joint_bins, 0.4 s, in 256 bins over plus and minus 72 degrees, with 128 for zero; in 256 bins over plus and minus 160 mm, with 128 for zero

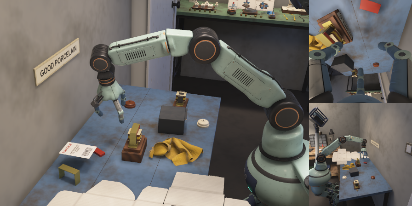R joints 4 37 59 -14 82 60, 566 -105 955, -15 -24 -96, 49 -86 13, 96, tips 0 -56 147, 48 28 147, -48 28 146. Torso joints 190. Base. Camera 470 1128 1642, -4 -89 -46, -100 3 3

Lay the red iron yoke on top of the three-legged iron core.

125 151 100 136 133 147 172 128 128 128 128 128 128 128 128 128 128 128 128 128
